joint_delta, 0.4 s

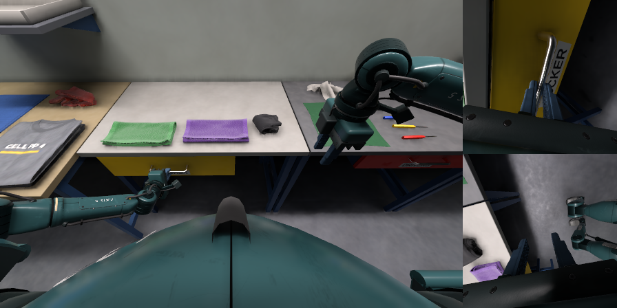R joints 88 60 -80 123 -87 98 -26, 377 -230 994, 1 0 -100, -100 1 -1, 40. L joints 45 51 -100 92 -31 -48 29, 510 277 703, 87 0 -50, -50 -1 -87, 12. Torso joints 387. Base. Head 0 50. Camera 107 0 1310, 64 0 -77, 0 -100 0

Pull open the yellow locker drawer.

R500501500502500500501500 L496506500512495492500488 B500500500
